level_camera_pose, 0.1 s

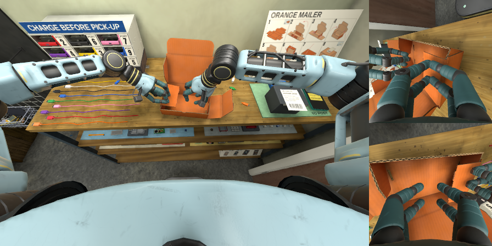R 36 418 357, -33 91 25, -93 -36 10, 24, tips 19 -20 131, 19 20 131, -19 20 131, -19 -20 131. L -79 421 355, 70 71 -4, -71 70 5, 0, tips 18 4 128, 19 -5 131, -19 -5 131, -19 4 129. Base. Camera 1352, 0 88 48, 100 0 0
R509604339467591525407464510024t500500500i500500500m500500500r500500500 L480605339570571496429570505000t500500500i500500500m500500500r500500500 B500500500

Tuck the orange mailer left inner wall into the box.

R520601340481594527402479505022 L481608339571571495430571505000t500486493i500532478m500533478r500474482
